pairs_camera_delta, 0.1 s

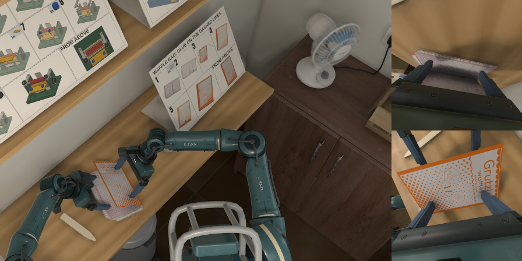R -236 168 1688, -54 66 52, -49 -75 45, 110. L -321 205 1660, 49 20 85, -48 -76 45, 110. Base. Camera 1551, 7 -54 -84

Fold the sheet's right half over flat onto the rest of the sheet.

R: position x=-3 y=+4 z=+2 rotation rx=+0.1 ry=+0.1 rz=+0.0 | L: position x=-14 y=+7 z=-19 rotation rx=+0.7 ry=+0.7 rz=+6.9 grip=-40 | base forward=+0 left=+0 turn_left=+0.0
